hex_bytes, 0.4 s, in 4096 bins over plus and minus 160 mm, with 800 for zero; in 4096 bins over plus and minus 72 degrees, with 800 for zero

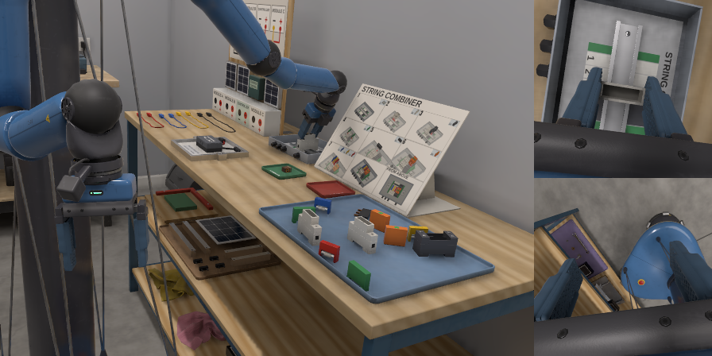R -210 370 675, 8 99 -8, -99 8 -11, 94. L 173 404 1709, -26 87 43, 86 0 52, 44. Base. Camera 472, 2 32 95, 100 -8 0

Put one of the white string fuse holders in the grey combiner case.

8008008008008008000007F77FC8188008008005E8800800800
